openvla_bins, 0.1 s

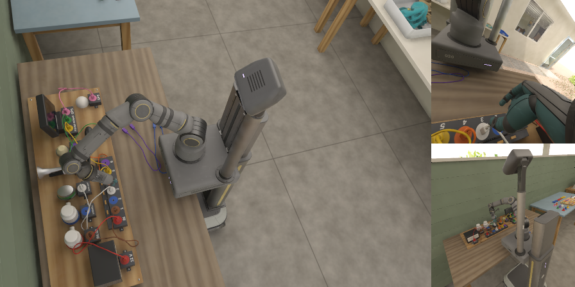R -427 150 1452, -7 24 97, 91 42 -4, 16, tips 13 19 105, 13 60 105, 5 36 62. Base. Camera 1556, 17 -46 -87

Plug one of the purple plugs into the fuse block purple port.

132 114 140 139 120 111 51 128 128 128 128 128 128 128 128 128 128 128 128
